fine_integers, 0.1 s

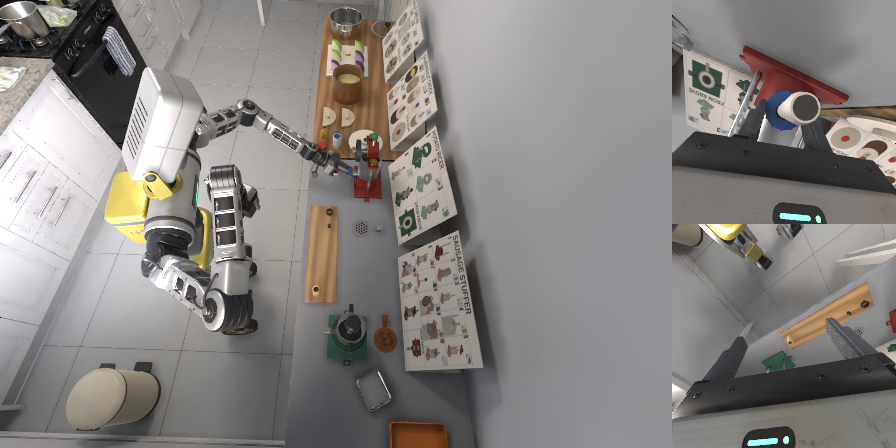R 260 -120 380, 0 1 -100, 50 87 1, 110. L 648 266 71, 84 -25 -49, 16 96 -21, 47. Base. Camera 436 -575 1161, 9 47 -88, 99 -14 3
26031,-11970,38037,8118,30345,86,11000,64842,26603,7069,491,20976,-3203,4740,0,0,0

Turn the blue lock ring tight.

26026,-11968,38034,8117,30346,84,11000,64798,26603,7065,567,20964,-3185,4325,8,2,-1
